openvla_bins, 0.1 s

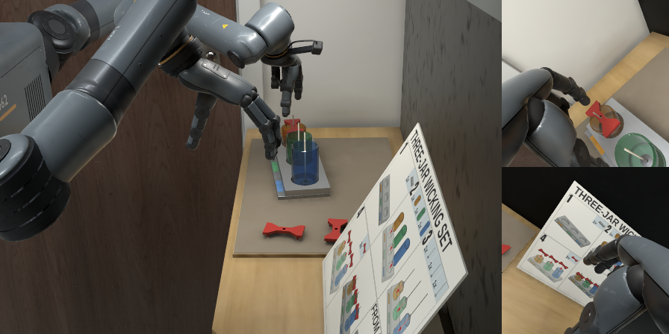R -27 -37 1144, 4 90 44, 99 2 -14, 96, tips 17 -13 122, 29 106 123, 6 107 125, -18 107 121. L 82 -139 1644, 4 89 45, -20 45 -87, 51, tips 16 0 123, 28 -92 125, 6 -44 74, -13 -40 66. Base. Camera 753, -4 -90 -44

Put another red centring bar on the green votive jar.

128 128 128 128 128 128 255 128 128 128 128 128 128 128 128 128 128 128 128 127 130 118 128 140 134 136 128 128 128 128 128 128 128 128 128 128 128 128 128 128 128
